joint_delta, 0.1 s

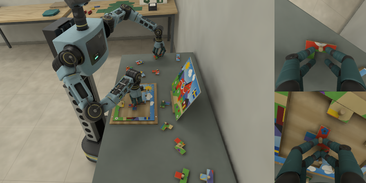R joints 40 31 -68 115 49 -99 -57, 349 -67 30, -1 1 -100, -64 77 1, 6, tips 18 -10 130, 19 12 130, -19 6 128, -19 -6 129. L joints 75 92 -103 91 -90 61 45, 355 543 25, 0 0 -100, 70 72 0, 24, tips 19 20 131, 19 -20 131, -19 -19 131, -19 20 131. Torso joints 714. Base. Camera 672 -817 855, -28 69 -67, 95 31 -8

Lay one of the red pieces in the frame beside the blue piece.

R499500499500499502499494t500508497i500487494m500492496r500508496 L500501501501500501500498t500498500i500502500m500502500r500497500
